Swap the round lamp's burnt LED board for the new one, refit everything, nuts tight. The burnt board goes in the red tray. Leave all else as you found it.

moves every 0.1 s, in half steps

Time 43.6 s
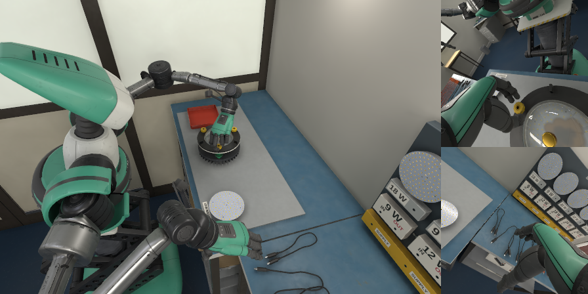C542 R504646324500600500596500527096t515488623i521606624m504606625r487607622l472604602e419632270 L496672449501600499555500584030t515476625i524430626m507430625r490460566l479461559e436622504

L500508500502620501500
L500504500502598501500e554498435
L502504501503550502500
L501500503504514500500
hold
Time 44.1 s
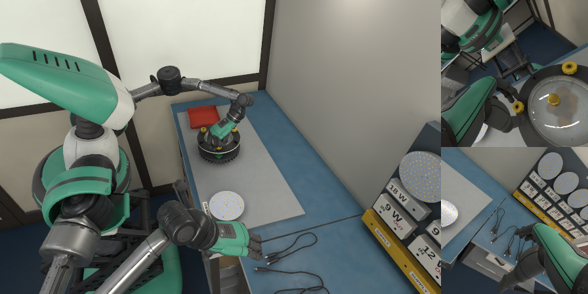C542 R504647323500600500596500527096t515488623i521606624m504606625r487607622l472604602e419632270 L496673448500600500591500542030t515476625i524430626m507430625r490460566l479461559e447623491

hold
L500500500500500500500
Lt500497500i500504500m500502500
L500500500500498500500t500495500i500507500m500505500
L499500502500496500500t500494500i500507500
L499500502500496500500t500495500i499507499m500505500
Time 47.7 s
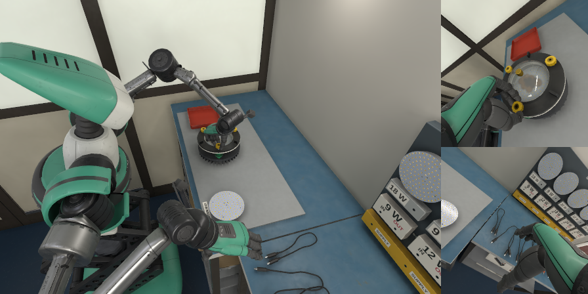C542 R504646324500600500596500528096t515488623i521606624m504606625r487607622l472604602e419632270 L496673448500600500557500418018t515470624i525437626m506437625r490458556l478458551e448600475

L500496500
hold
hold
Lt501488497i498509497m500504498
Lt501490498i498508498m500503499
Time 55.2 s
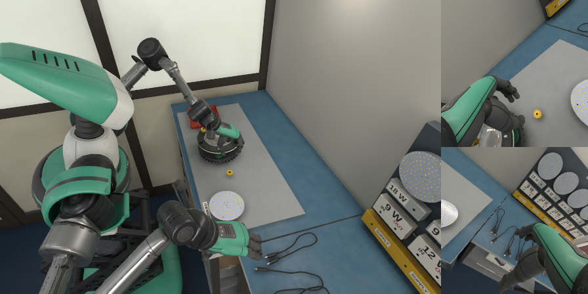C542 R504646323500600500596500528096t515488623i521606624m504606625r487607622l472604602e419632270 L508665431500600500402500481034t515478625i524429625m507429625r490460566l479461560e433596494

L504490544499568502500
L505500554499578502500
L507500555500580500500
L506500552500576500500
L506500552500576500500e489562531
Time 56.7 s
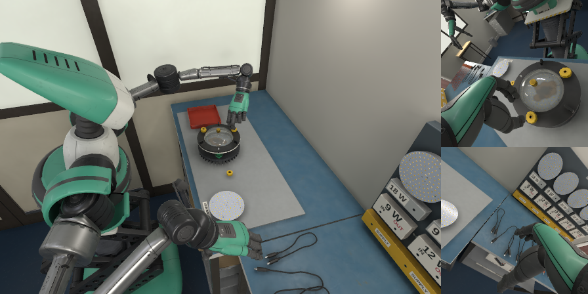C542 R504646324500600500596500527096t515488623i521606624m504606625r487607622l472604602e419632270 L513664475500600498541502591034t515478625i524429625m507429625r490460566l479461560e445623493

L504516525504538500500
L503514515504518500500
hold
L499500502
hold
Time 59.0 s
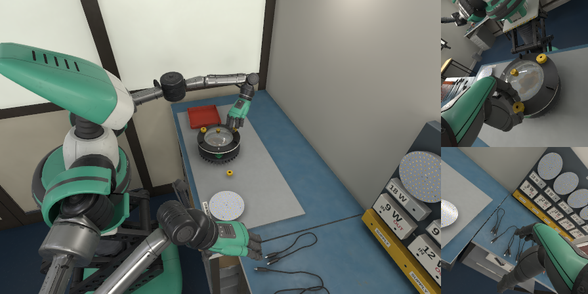C542 R504646323500600500596500527096t515488623i521606624m504606625r487607622l472604602e419632270 L514674479500600500557500582019t515471624i524437625m507436625r490460565l479461559e450627487

Lt501482495i499509498m499508497l501500497
Lt501484495r500500497
L500500500500488500500t501489497i499507498m500505498r500500497l501499497
L500500500500472500500
L500500500501454498500r500500497l500500498
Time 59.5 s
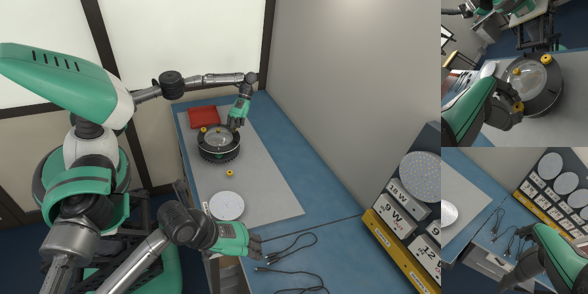C542 R504646323500600500596500528096t515488623i521606624m504606625r487607622l472604602e419632270 L514674479500600500545500589018t515470624i524438625m506437625r490460560l479460554e448627490

L500502500501436498500r500499497l500500498e445494570
L499502502499414497500t502487496i499508498m500506498l500500498
L497502505499394497500t502485496r500499498l500499498
L495502504498386499500t502484495i498509497m500507497e394490579
L495502501498384499500r499499499l500499499
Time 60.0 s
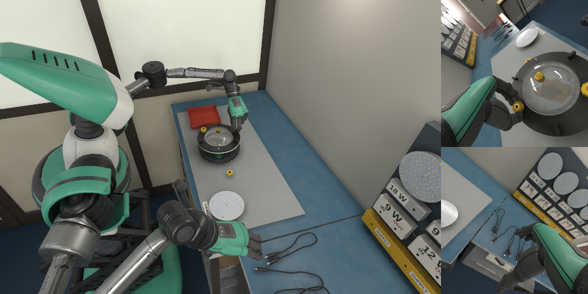C542 R504646323500600500596500527096t515488623i521606624m504606625r487607622l472604602e419632270 L513674479500600501469499595017t514469624i524438625m506437625r491459557l479460552e427626511

L496502500501392498500t503485495r499499499l500499499e418474542
L496502500501404498500t504485495m500508497e437466525
L496502500501412498500
L496502500501416498500t505485496r500498499
L496502500500416500500
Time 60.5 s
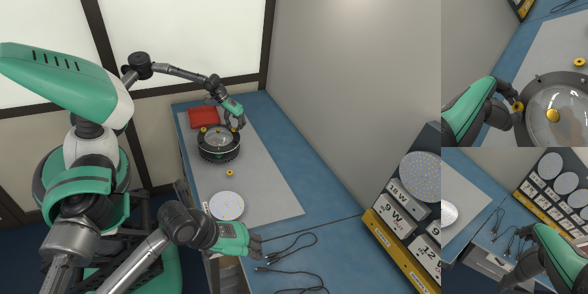C542 R504646323500600500596500527096t515488623i521606624m504606625r487607622l472604602e419632270 L513674479500600499404500528017t514469624i524437625m506436625r490457556l478459551e412618517

L497502498500416500500
L498502496502410501500
L498502496503404502500
L499502497504396500500
L500500496503386499500t505486496i498511497
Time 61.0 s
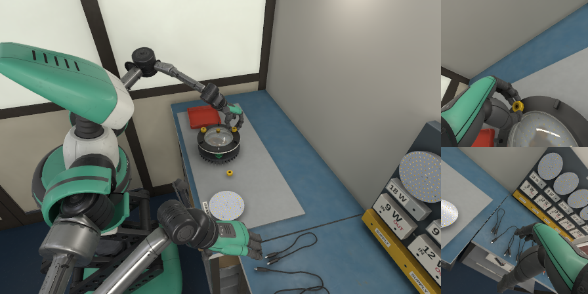C542 R504646324500600500596500528096t515488623i521606624m504606625r487607622l472604602e419632270 L513674478500600499418500443017t515468624i524436625m506436625r490457556l478459551e419612512

L502500497502380501500e590482437
L502500497503380502500
L502500497503380502500e591500419
L504500498502380501500
L504500498502380501500e573510415
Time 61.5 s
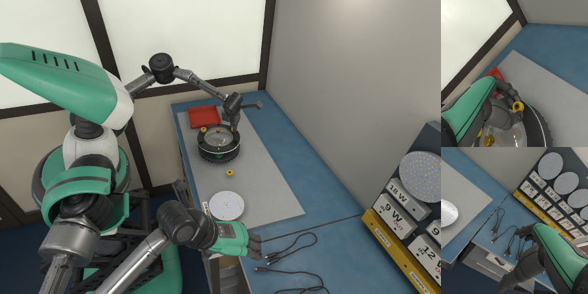C542 R504647323500600500596500527096t515488623i521606624m504606625r487607622l472604602e419632270 L513674478501600499515499401017t515469624i524437625m506437625r490457556l478459551e441611495

L504500498502380501500e562500409
L503498499502382501500e553508413
L502500501502386501500e543526426
L502500501502406501500e531520435
L502498501500448500500
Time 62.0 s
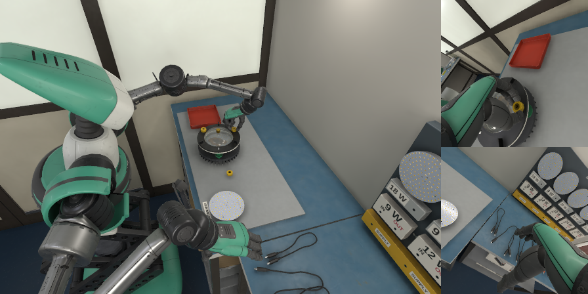C542 R504647323500600500596500527096t515488623i521606624m504606625r487607622l472604602e419632269 L514674478500600501590500456017t516469624i524437625m506437625r490457556l478459551e454614474

hold
hold
hold
L500496500t502491497i499507498m500505498
L500494500500508500500t500498500i500501500m500501500
L502492501499550502500t500501500i500499500m500499500e484464512
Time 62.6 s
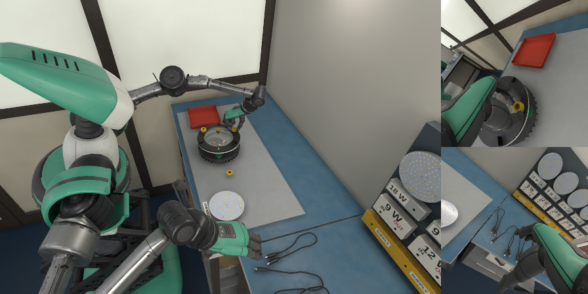C542 R504646323500600500596500527096t515488623i521606624m504606625r487607622l472604602e419632270 L514674478500600500590500456018t516470624i524437626m506436625r490457556l478459551e454614474

L501490503499594502500t500501500i500498500m500498500e468436530
L499490502500614500500t500502500i500498500m500499499e454428543
L499492502500618500500t500503500i500497500m500498500e445436551
L497502501501620503500t500505500i500495500m500496500r500502504l500500502e440468571
L498500499499620502500r500501503l500501503e432496592
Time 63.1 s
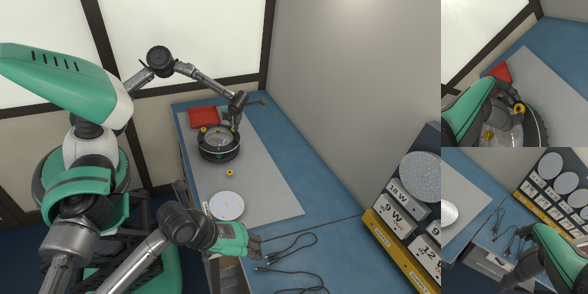C542 R504647323500600500596500527096t515488623i521606624m504606625r487607622l472604602e419632270 L514672479500600500511500401026t515474624i524433626m506433625r490457557l478459551e442600486

L498500499499618502500r500502507l501502506
L497498501500618500500m500499500r500501504
L498500499499618502500r500500504l500500503e417534586
L498502499499616502500r500500502l500500502
L499504502497610501500r500500502l500500502
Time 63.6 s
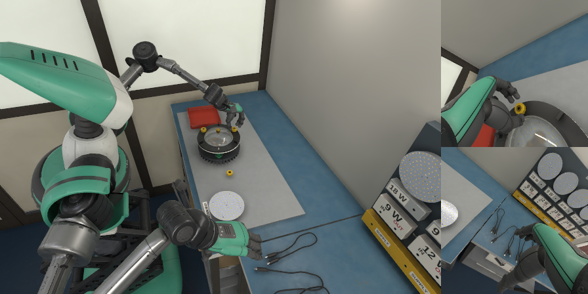C542 R504646323500600500596500528096t515488623i521606624m504606625r487607622l472604602e418632269 L514672478499600500416500445031t515476624i524430626m506430625r490459564l478460558e422606509

L499504502497604501500
L499502502498596499500r500501501e458532529
L499502502497588501500r500501501
L501502503497584501500
L502502501497586501500r500500501e509554508
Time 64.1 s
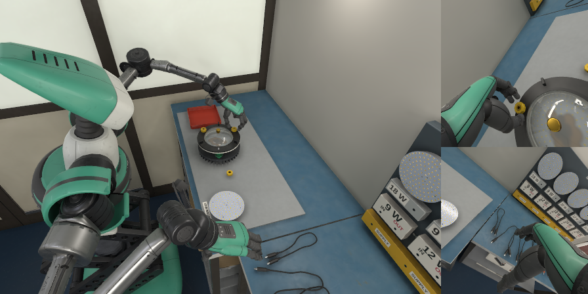C542 R504646323500600500596500527096t515488623i521606624m504606625r487607622l472604602e419632270 L513672479500600501405500530031t515476624i524430626m506430625r490460565l478461559e412615516

Re498500499 L499502502499590502500
L499502502498594503500
L501496498497604501500
L498504499499612502500
L500504500499616502500
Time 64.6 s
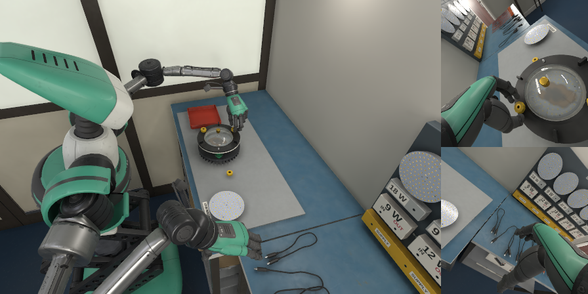C542 R504646324500600500596500527096t515488623i521606624m504606625r487607622l472604602e419632270 L513672479500600500466500594031t515476624i524430626m506430625r490460566l478461559e426625511

L501508498499618502500e608510415
L501508498500620500500e608504394
L498504499502610501500e593504388
L497502498502566504500i500499500
L496502500502524504500
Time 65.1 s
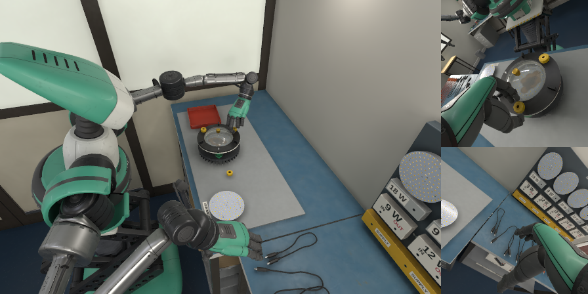C542 R505647323500600500596500527096t515488623i521606624m504606625r487607622l472604602e419632270 L514674478500600499556501583029t515476624i523434625m506430625r490460566l478461559e450627488

Li500495501
Li501494501
Lt500497500i501500501m500503500
L499502502504496500500t500495500i501502501m500505500
Li501502501m500505500
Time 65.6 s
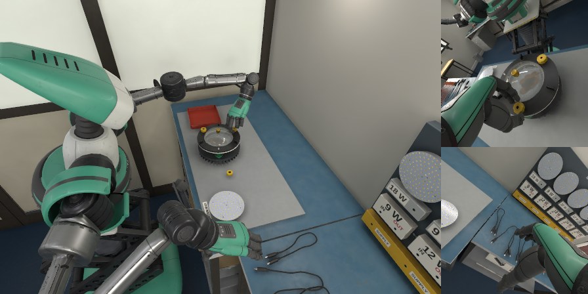C542 R504647323500600500596500528096t515488623i521606624m504606625r487607622l472604602e419632270 L513674478500600499557501582024t515474624i523436625m506433625r490460566l478461559e450627487

L500502504503494499500t500495500m500505500
L501502503501484498500t500501500i500499500m500505500
L500502504501444498500t500499500i500501500m500501500
L499502506503404499500t501494498i500504499m500503498r500500499e415496601
L497502505500384500500t501488497i499507498m500505497r500500497l501500498
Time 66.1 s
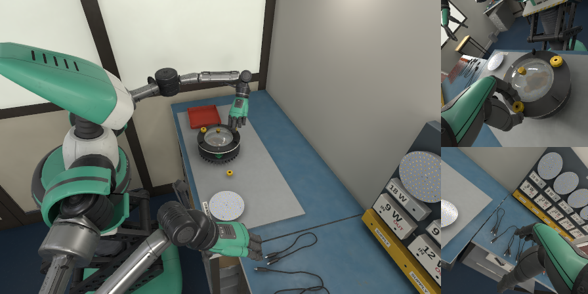C542 R504647323500600500596500528096t515488623i521606624m504606625r487607622l472604602e419632269 L513674479500600501521499598020t515471624i524436626m506435626r490460566l478461559e441627499

L496502502498380499500t501486496i499508498m500507497e389488590
L496500502499382497500t501488497r500500497l501500497
L495500501501386498500r500500497e405474551
L496500500501396498500t502489497i498508498m500508497r500500497l500500498
L497502501499408497500r500500497l500500498e448468518
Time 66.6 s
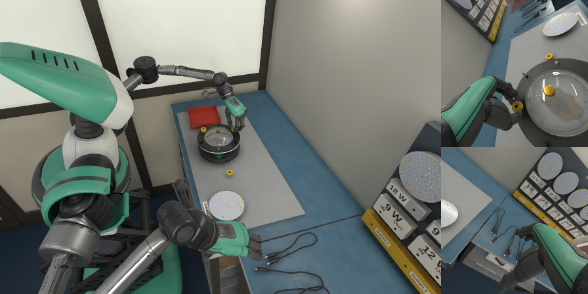C542 R504646323500600500596500527096t515488623i521606624m504606625r487607622l472604602e418632269 L513674479499600501426499567017t514468624i524437626m506435625r490460561l479460556e416622516

L497502501499414497500r500500497l500500498
L496500500501414498500
L496500500502414501500r500499498l500499498
L498500499502412501500e517486491
L498500499503404499500
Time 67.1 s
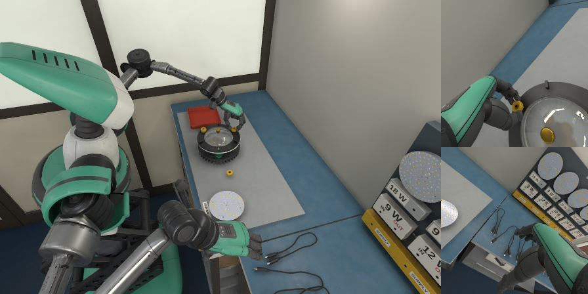C542 R505647323500600500596500527096t515488623i521606624m504606625r487607622l472604602e419632270 L513674478499600499400499502017t515468624i524436626m506435625r490459558l479460553e413615516

L498500499503396499500r499499498l500499499
L499500497503388499500e574470453
L501500498503382499500
L501498498503380499500r500498499l500499499e590484430
L501498498503380499500
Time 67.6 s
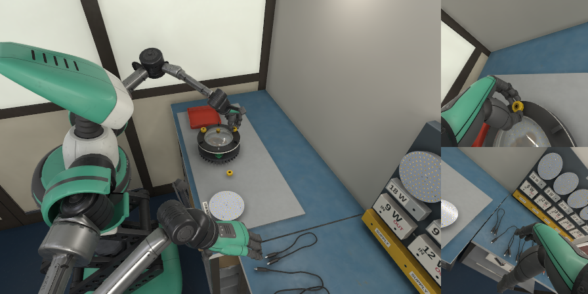C542 R504646324500600500596500528096t515488623i521606624m504606625r487607622l472604602e419632270 L513674478500600499454499411017t516469624i524437626m506436625r490458556l478458551e432610504

L503498499502382501500e580504422
L503498499502382501500e573508418
L503498499502380501500e564506415
L502498501502380501500e555508414
L500498500502384501500e545520422
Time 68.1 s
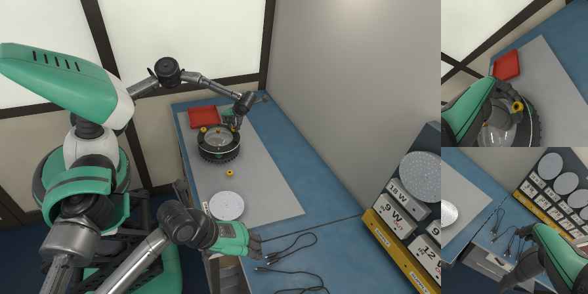C542 R504646324500600500596500528096t515488623i521606624m504606625r487607622l472604602e419632270 L514674478500600499559499419017t515469624i524437626m506436625r490457556l478458551e450612483

L499498502502394501500e535520428
L499498502503434499500
L500496500t502487496m500506498
hold
hold
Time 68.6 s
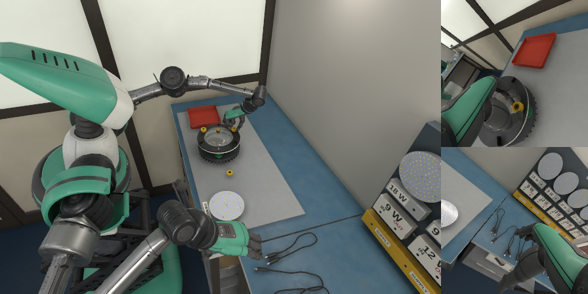C542 R504646324500600500596500528096t515488623i521606624m504606625r487607622l472604602e419632270 L514674479500600500591500458018t515470624i524438626m506436625r490457556l478458551e455615473

L500496500t502491497i499505498m500505498
L500494500498508499500t501497499i500502499m500502499e498486499
L499490502498548499500t500501500i500499500m500499500e482456515
L499488502500594500500t500501500m500499500e465438535
L499488502502616501500t500502500i500498500m500499500e455434545
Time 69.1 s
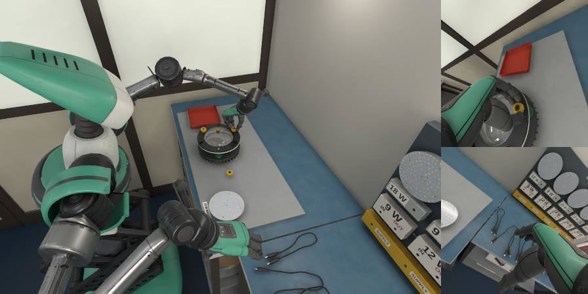C542 R504646323500600500596500528096t515488623i521606624m504606625r487607622l472604602e418632269 L514672479500600500562500421020t515471624i524436626m506435626r490457556l478458551e451607477

L497494501499618502500t500503500i500497500m500498500e447440550
L497502501499618502500t500505501i500494500m500496500r500501502l500501501e444468569
L500500500499618502500r500502506l501503503e432498592
L500500500499618502500r500502504l501502506
L498500499500618500500t500501500r500503504l501501504
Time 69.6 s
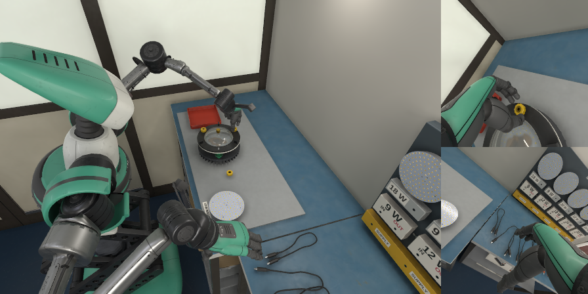C542 R504646324500600500596500528096t515488623i521606624m504606625r487607622l472604602e419632270 L514672479499600500457500410030t515476625i524430626m506431626r490459560l478460555e434601496

L497500498500618500500r500501505l500500502e416532585
L497502498499618502500l500500502
L499504502497610501500r500499503
L501502503497602501500r500500502e441532542
L499502502497596501500r500500501l500500502
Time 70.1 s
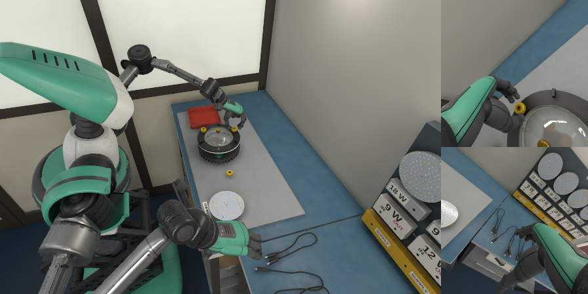C542 R504646324500600500596500528096t515488623i521606624m504606625r487607622l472604602e419632270 L514672479500600501400500490030t515476624i524430626m506431626r490460566l478460558e415610514

L499502502497590501500
L499504502497584501500
L502502501497586501500l501501501e509556508
L502502501497590501500
L499504502499594502500
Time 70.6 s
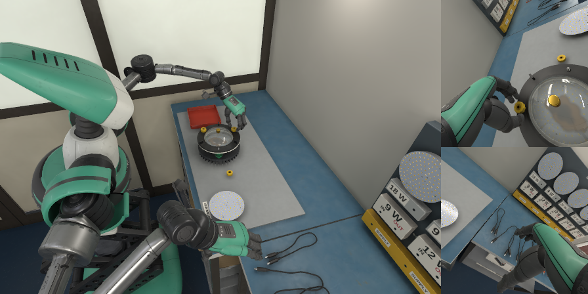C542 R504647324500600500596500527096t515488623i521606624m504606625r487607622l472604602e419632270 L513672479500600500420500560030t515476624i524430626m506431626r490460566l479461560e415621516

L500498500499606502500
L500500500499616502500e591518451
L501504498499620502500
L501508498499620502500
L500510500499620502500e607506391
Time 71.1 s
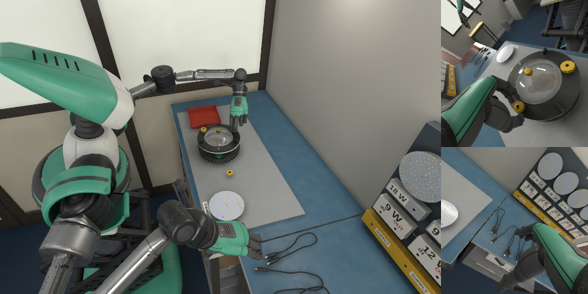C542 R504646324500600500596500527096t515488623i521606624m504606625r487607622l472604602e419632270 L514673479501600499522501597030t515476624i524431625m506431626r490460566l479461560e438627502

L498506499501606503500e590500386
L497500498503562502500
hold
Li501495501
hold
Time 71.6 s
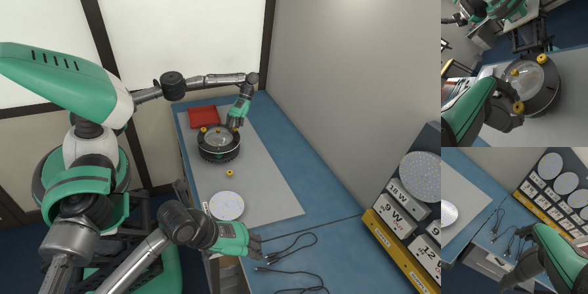C542 R504646324500600500596500528096t515488623i521606624m504606625r487607622l472604602e419632270 L514673479500600499557501582028t515476624i523434625m506431626r490460566l479461560e450627487

Lt500496500i501501501m500505500
L499502502502498501500t500495500i501503501m500506500
L499502502502496501500t500494500i500503501m500506500
L498502503503494499500t500495500i500500499m500506500
L498502503503480499500t500500499i500500499m500503500
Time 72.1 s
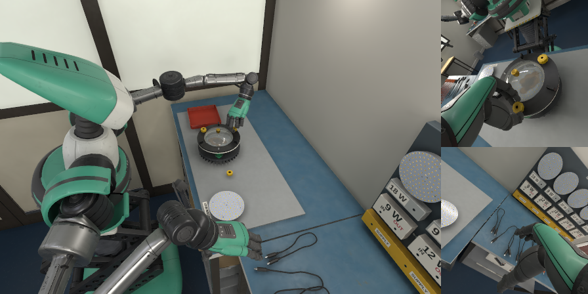C542 R504646323500600500596500528096t515488623i521606624m504606625r487607622l472604602e419632270 L513674479500600500554500584020t514472625i524436625m507437626r490460566l479461560e449627488

L500502504503440499500t501495498i500504499m500503498l500500499
L499502506503400499500t502489497i499507499m499505497r500500497l500500498e415496601
L496502507501382498500t502485496i499509498m499507496l501500497
L495502504499380497500m499508497r500500497e389492590
L495502504498382499500r500500497l501499497
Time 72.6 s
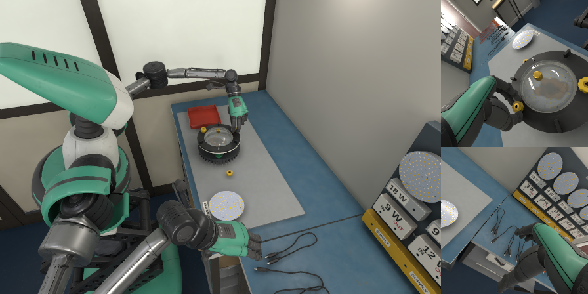C542 R504646323500600500596500527096t515488623i521606624m504606625r487607622l472604602e419632270 L513674479500600501475499597018t514470624i524437625m506436625r490460563l479461557e429626510

L495502501498386499500t502488497m500509497r500500497e409476549
L495502501499398497500r500500497l500500498
L495502501501408498500r500500497l500500498e449464516
L496502500500414500500
L496502500501414498500t503488497i498509497r500499498l500499498
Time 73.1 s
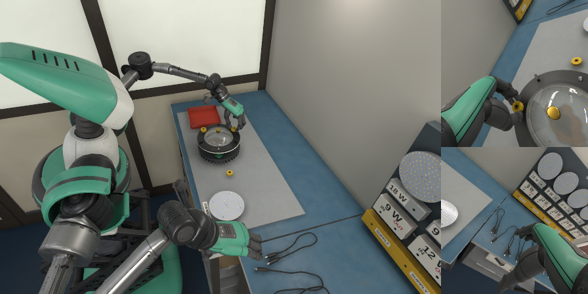C542 R504646323500600500596500527096t515488623i521606624m504606625r487607622l472604602e419632270 L513673479500600500408500539018t514469624i524437626m506436626r490460559l479460553e412618517

L496502500501414498500
L496502500502410501500e517486491
L497502498502402501500i498510497m500510496r499499499l500499499
L498502496503396499500
L499500497503388499500e574472453
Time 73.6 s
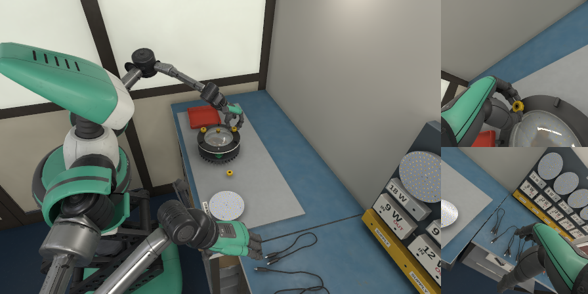C542 R504646324500600500596500528096t515488623i521606624m504606625r487607622l472604602e419632270 L513674478500600499415499447018t515469624i524436626m507436626r490459557l478459552e419613513

L499500497501382498500r500499499l500499499
L502500497503380499500e587482430
L502500497503380499500
L502498497503380499500e580508422
L504500498502382501500e574512418
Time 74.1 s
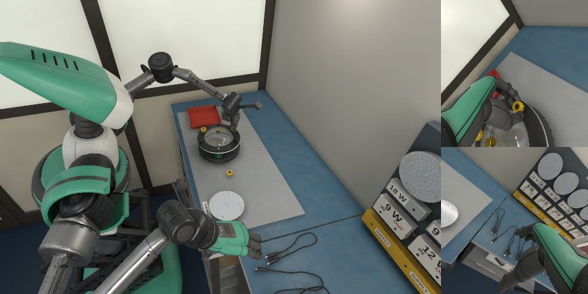C542 R504646324500600500596500528096t515488623i521606624m504606625r487607622l472604602e419632270 L513674478500600499510499400018t515470624i524437625m507437625r490458556l478458551e440611496

L503500499502382501500e565504413
L503498499502382501500e555508414
L502498501503382499500e547522423
L501498503503396499500e534516430
L501498503501438498500
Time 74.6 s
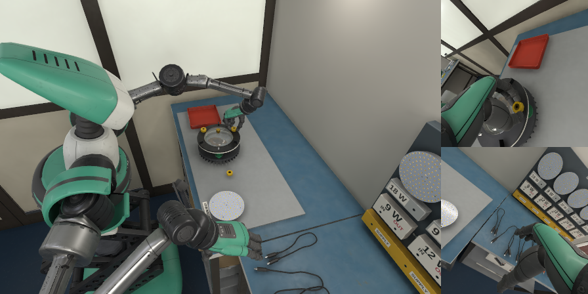C542 R504647323500600500596500527096t515488623i521606624m504606625r487607622l472604602e419632270 L513674478499600500586500449018t515471624i524437625m507437625r490458556l478458551e454614475

L502496501501478498500i499508498m499507497r500499499
hold
hold
Lt501491498i499506499m500505498
L500494500500508500500t500497499i500502499m500502499
L501490503500548500500t500501500i500499500m500499500e482462515
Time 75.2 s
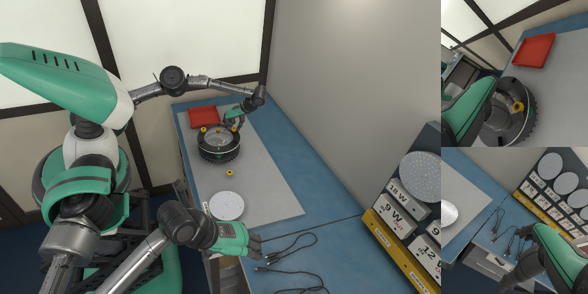C542 R504646323500600500596500527096t515488623i521606624m504606625r487607622l472604602e419632270 L513674478500600500590500456019t515471624i524436626m506437626r490457555l478458551e454614473

L501488503500592500500t500501500i500499500m500499500e466434531
L499490502500614500500t500502500i500498500m500498500e451428543
L497494501500620500500t500503500i500497500m500498500e446438552
L497504501501620503500t500505500i500495500m500495500r500500503l500501501e443470571
L500498500499618502500r500501504l501503503e433496591
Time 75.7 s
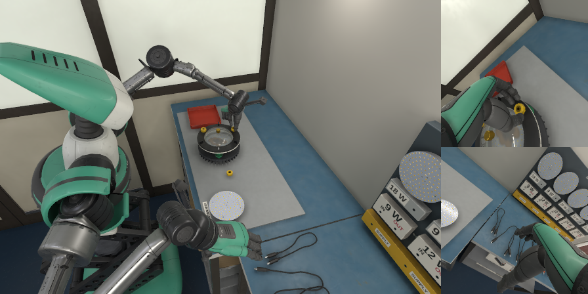C542 R504646323500600500596500528096t515488623i521606624m504606625r487607622l472604602e419632270 L514672479500600500511500401027t515474624i524433626m506433626r490457556l478458551e442599486

L497504501499618502500t500502500r500502507l501503504
L498500499498618499500r500501504l501501506
L499500497498618499500r500500504l500500505e416532585
L498502499499616502500r500500502
L498502503499610502500r500500502l500500502
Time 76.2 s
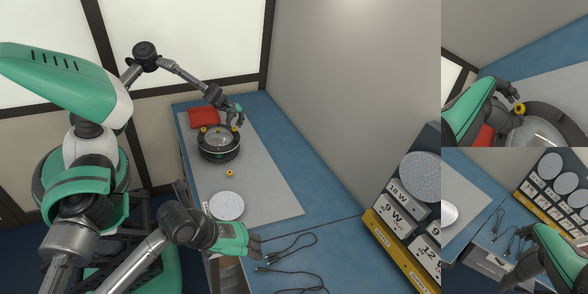C542 R504646323500600500596500528096t515488623i521606624m504606625r487607622l472604602e419632270 L514672478499600500416500445031t515477624i524430626m506430626r490459563l478461558e421606509

L499502502497604501500r500500502
L499502502497596501500
L499502502498588499500r500501501e478530517
L501502503497584501500r500501501
L502502501497586501500e513550505
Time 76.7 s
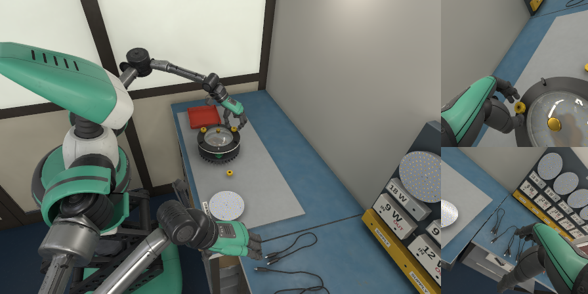C542 R504646323500600500596500527096t515488623i521606624m504606625r487607622l472604602e418632270 L513672479500600501405500530031t515477624i524430626m506430626r490460566l478461559e412615516

L502502501497590501500
L499502502499596502500
L500498500499606502500
L500502500499616502500
L501504498499620502500e600514431
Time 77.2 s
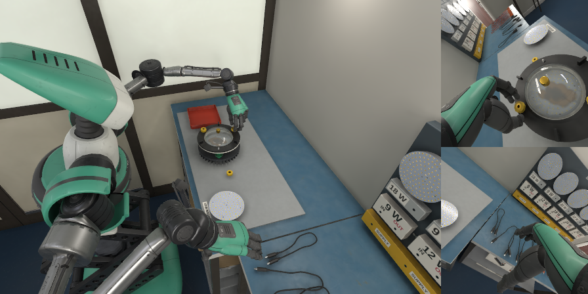C542 R504646324500600500596500527096t515488623i521606624m504606625r487607622l472604602e419632270 L513672479500600501457500590031t515477624i524430626m506430626r490460566l478461559e427625511

L501506498499620502500
L500506500500620500500
L498508499501606503500
L497502498502562504500
Li500498500
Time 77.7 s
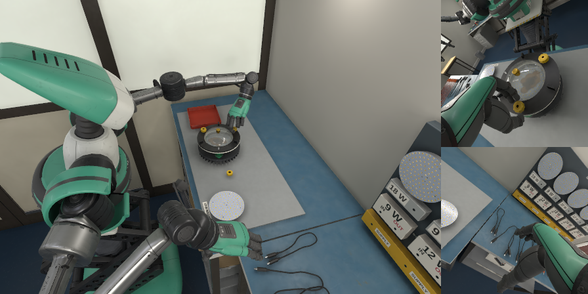C542 R505647323500600500596500527096t515488623i521606624m504606625r487607622l472604602e419632270 L514673479501600498554501584030t515477624i523433625m506430626r490460566l478461559e450627487

L496500502
Li501496500
Lt500496500i501502501m500505500
L500502500502498501500t500495500m500506500
L499502502501496498500t500495500i500503501m500506500
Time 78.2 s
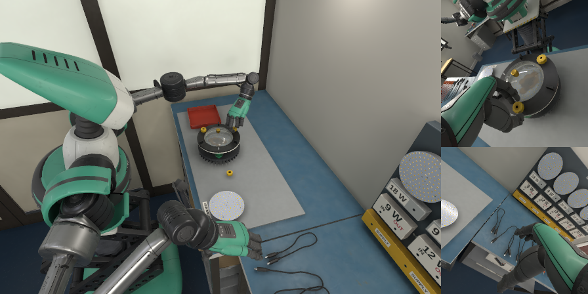C542 R504646323500600500596500528096t515488623i521606624m504606625r487607622l472604602e419632270 L513673479500600500557501582026t515475624i524434625m506433626r490460566l478461559e450627487

L499502502501494498500t500495500i500506500m500506500
L499500502500482500500t500496500i500501499m500501499e485494521
L500502504500440500500t500499500i500502499m500502499
L499502506501400498500t501493498i499504499m500504498r500500499e413496605
L497500505501382498500t502489496i499507498m500507497r500500497l501500497
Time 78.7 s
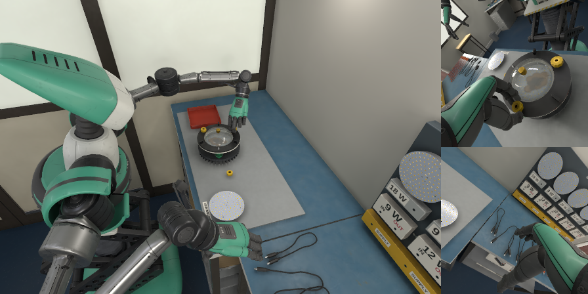C542 R504647323500600500596500528096t515488623i521606624m504606625r487607622l472604602e419632270 L513674479500600501519499598019t515470624i524436626m506436626r490460566l478461559e440627500

L496500502499380497500t502487496i498509498m500509497e390488589
L496500502499382497500t502489497r500500497
L495500501499388497500i498509497r500500497l500500498e409476549
L496500500499398497500l500500498
L496500500499408497500r500500497l500499498e451464516
